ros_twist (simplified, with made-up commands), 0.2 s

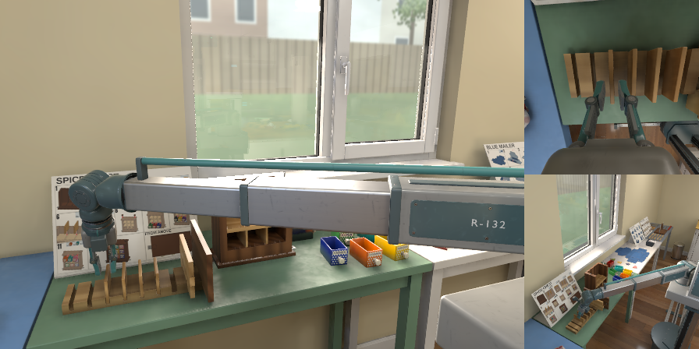R 657 756 892, 31 0 -95, 1 -100 0, 21. Base. Camera -250 652 1318, 92 -31 -23, -32 -95 0

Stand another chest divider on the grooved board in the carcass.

twist: {linear: {x: 0.000, y: -0.001, z: -0.101}, angular: {x: 0.00, y: 0.00, z: 0.00}}
gripper: {position: 0.021}
cmd_vel: {linear: {x: 0.000, y: 0.000}, angular: {z: 0.00}}
